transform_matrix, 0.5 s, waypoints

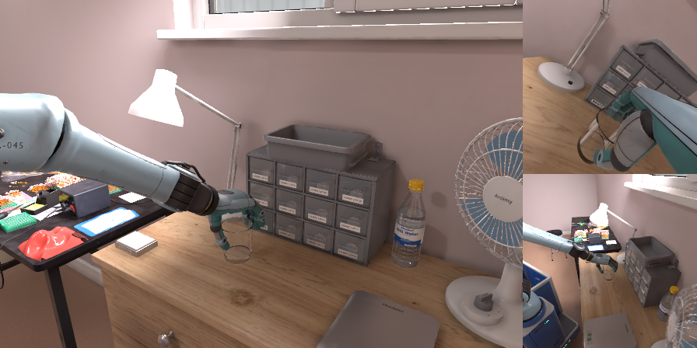R 581 436 74, 23 19 -95, 72 62 30, 71, tips 17 13 148, 25 102 149, 5 101 149, -15 95 145, -32 97 130. Camera 490 -353 518, 18 92 -35, 98 -19 0
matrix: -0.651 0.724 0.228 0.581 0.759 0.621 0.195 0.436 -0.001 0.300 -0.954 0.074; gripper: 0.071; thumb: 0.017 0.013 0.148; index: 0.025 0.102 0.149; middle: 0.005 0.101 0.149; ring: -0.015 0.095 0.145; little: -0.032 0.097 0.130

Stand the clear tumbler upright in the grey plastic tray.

matrix: -0.646 0.727 0.232 0.585 0.763 0.615 0.197 0.435 0.001 0.305 -0.952 0.114; gripper: 0.056; thumb: 0.020 0.051 0.140; index: 0.024 0.077 0.146; middle: 0.006 0.088 0.147; little: -0.033 0.097 0.130
